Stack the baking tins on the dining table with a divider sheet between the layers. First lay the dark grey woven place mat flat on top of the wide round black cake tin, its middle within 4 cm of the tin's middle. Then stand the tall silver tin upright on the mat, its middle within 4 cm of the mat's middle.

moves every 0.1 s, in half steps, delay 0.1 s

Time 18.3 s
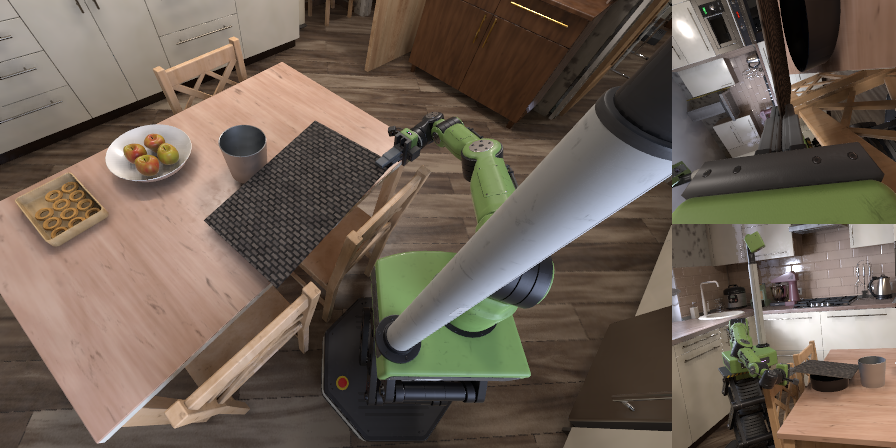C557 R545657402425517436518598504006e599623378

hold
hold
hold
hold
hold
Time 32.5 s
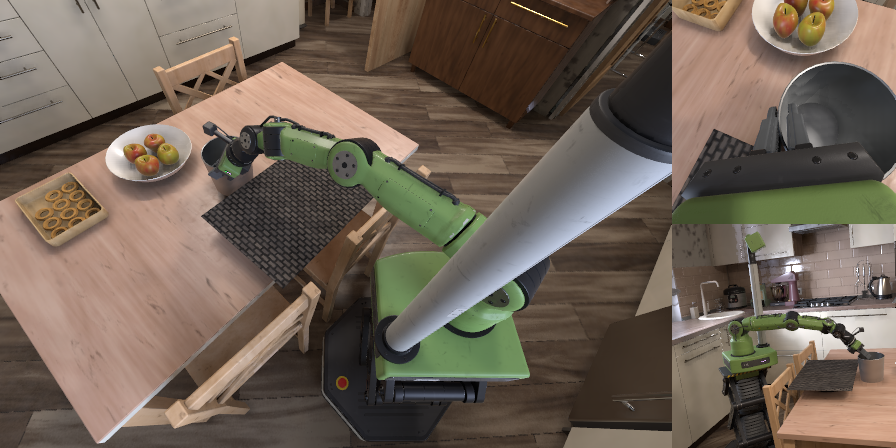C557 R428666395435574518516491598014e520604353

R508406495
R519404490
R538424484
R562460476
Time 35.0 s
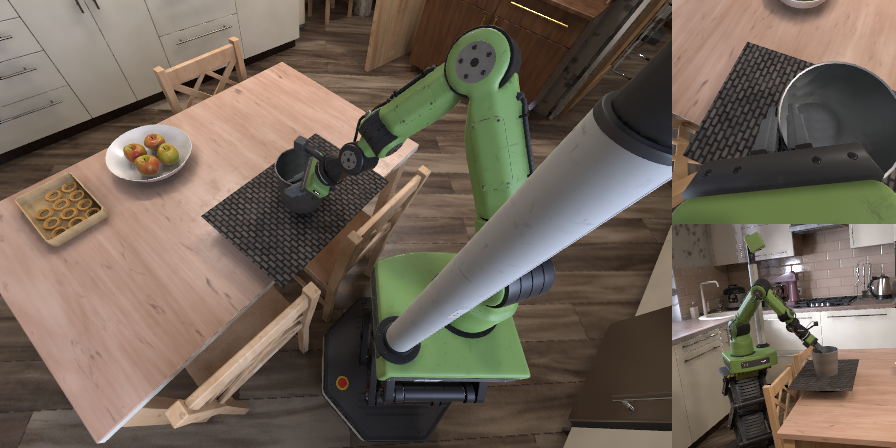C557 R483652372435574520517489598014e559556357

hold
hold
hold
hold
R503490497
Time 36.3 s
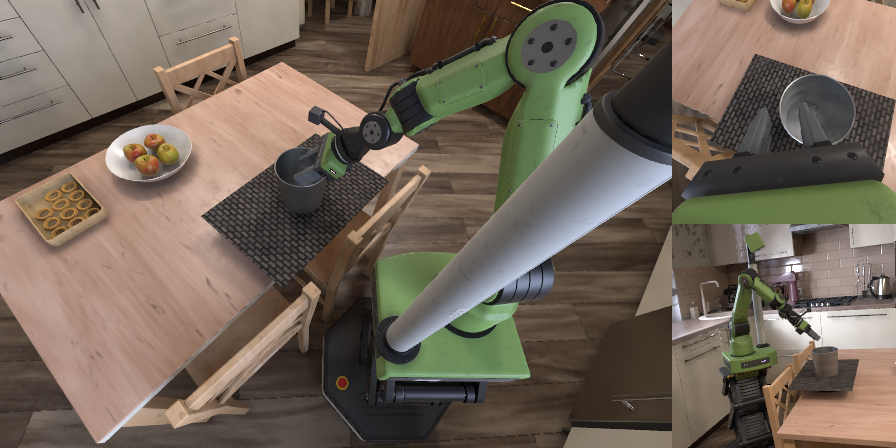C557 R492630370435574519517490598040e570541342

R517454494
R510472495
R505486498
hold
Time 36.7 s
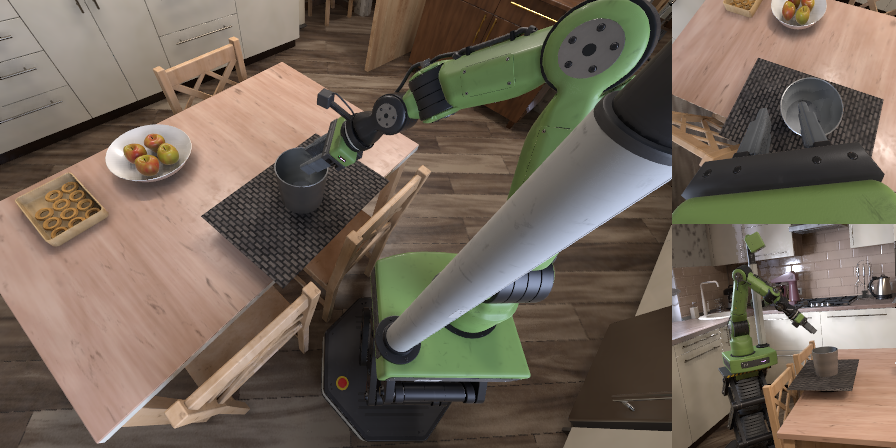C557 R495622369435574519517490598040e574535333

hold
hold
hold
hold
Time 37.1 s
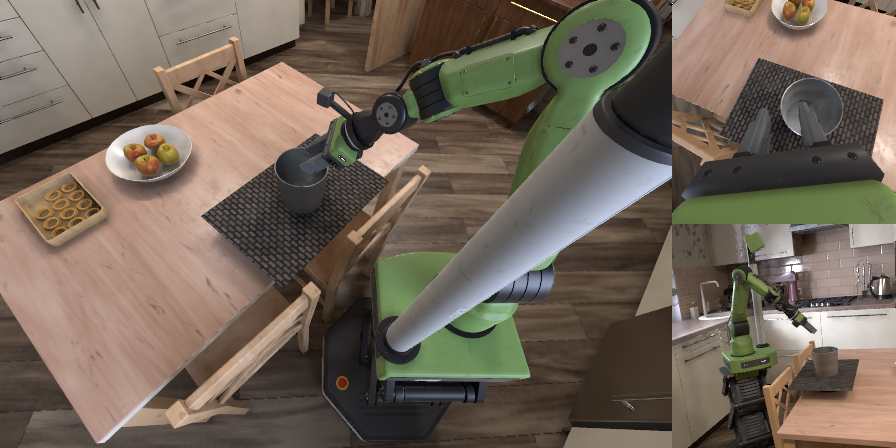C557 R495622369435574519517490598040e574535332

hold
hold
hold
hold
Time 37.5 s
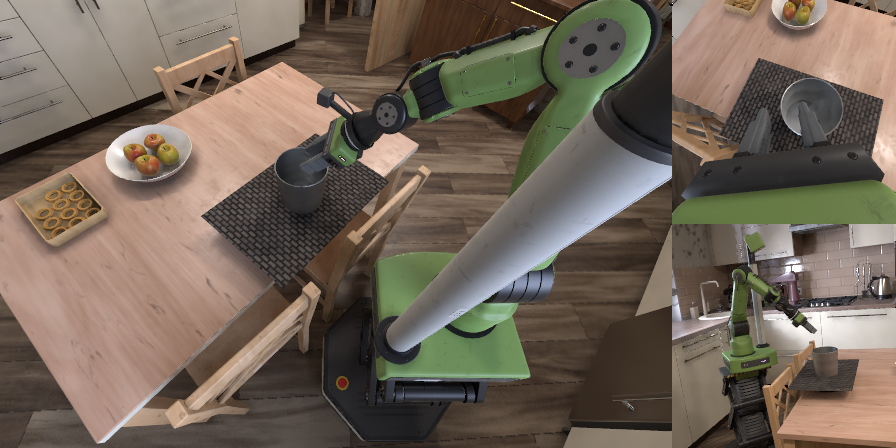C557 R495622369435574519517490598040e574535332

done
